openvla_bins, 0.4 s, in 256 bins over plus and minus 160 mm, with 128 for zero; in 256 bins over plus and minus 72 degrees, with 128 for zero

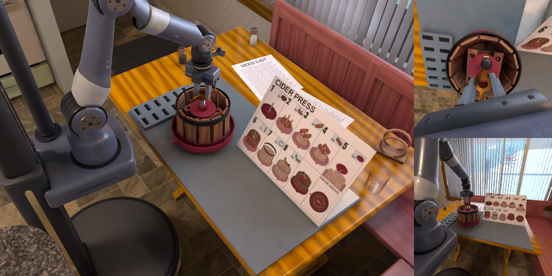R -15 -156 1375, 0 68 73, 85 38 -35, 33. Base. Camera 1862, 0 -68 -73

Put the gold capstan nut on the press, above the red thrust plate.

129 134 134 128 128 128 55 128 128 128
